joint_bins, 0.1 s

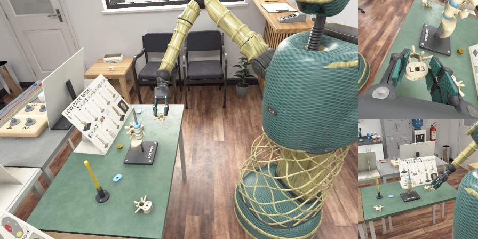R joints 155 50 -14 118 32 -30 53, 630 -384 108, 38 69 -62, 87 -49 0, 45. Torso joints 525. Base. Camera 885 669 860, -26 -76 -60, -92 38 -8

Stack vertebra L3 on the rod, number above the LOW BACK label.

136 129 130 139 138 149 131 76 128 128 128 128
